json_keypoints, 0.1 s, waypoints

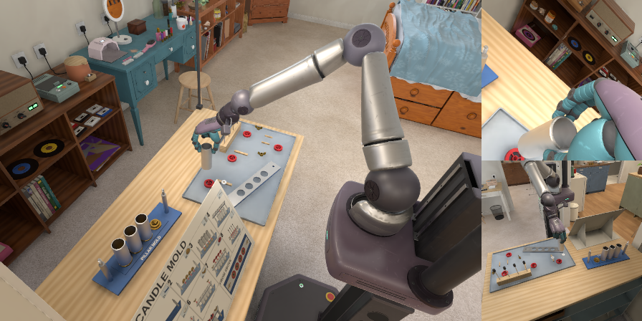R 602 -133 217, 0 0 -100, 99 13 0, 32, tips 15 21 124, 24 69 125, 7 68 125, -10 42 56, -22 42 51. Base. Camera 279 539 891, 20 -69 -70, -93 -35 8
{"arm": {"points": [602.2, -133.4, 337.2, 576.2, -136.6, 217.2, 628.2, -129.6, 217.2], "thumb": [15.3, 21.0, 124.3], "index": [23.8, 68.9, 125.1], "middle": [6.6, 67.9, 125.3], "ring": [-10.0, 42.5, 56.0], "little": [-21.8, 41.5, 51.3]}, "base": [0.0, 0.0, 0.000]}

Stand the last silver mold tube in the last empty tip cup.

{"arm": {"points": [642.7, -25.3, 358.0, 623.6, -28.3, 238.0, 661.6, -21.8, 238.0], "thumb": [16.3, 37.9, 120.3], "index": [22.7, 62.4, 123.5], "middle": [6.3, 58.3, 121.7], "ring": [-9.6, 41.3, 56.8], "little": [-21.0, 40.6, 52.2]}, "base": [0.2, 0.5, 0.001]}
